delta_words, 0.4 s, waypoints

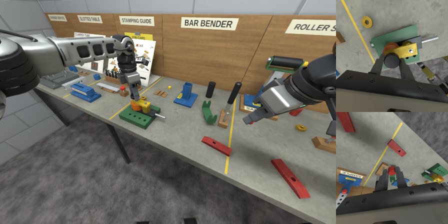R 242 228 226, -11 94 32, -95 0 -31, 21. L -157 298 448, 0 100 0, 54 -1 -84, 41. Base. Head -3 42. Camera 412, 0 67 74, 100 0 0

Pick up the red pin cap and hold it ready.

R right 0 close 21 L right 1 down 2 away 2 tipaway 0 close 10 B500500500
